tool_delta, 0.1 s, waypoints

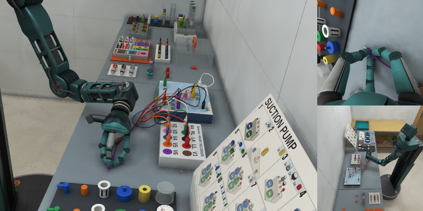R -93 686 869, -9 83 -55, 14 56 81, 9, tips 0 -11 153, 12 7 152, -12 7 152. Base. Camera 705, 4 48 88, 100 -9 0

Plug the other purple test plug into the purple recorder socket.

R501493490500500500491t500506497i493496496m508495496 B500500500
